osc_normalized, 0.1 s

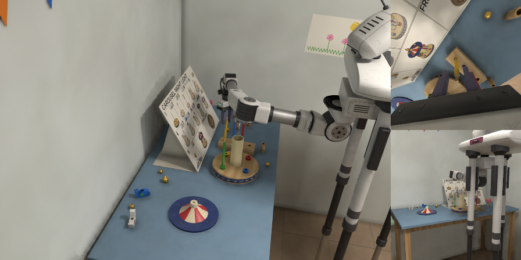R 720 -281 954, 0 9 -100, -61 -79 -7, 34. Base. Camera 508 1432 1912, 18 -84 -51, -97 -23 3

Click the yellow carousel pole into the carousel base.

[-0.001, 0.004, -0.025, 0.000, 0.000, 0.000, 0.38, 0.000, 0.000, 0.000]
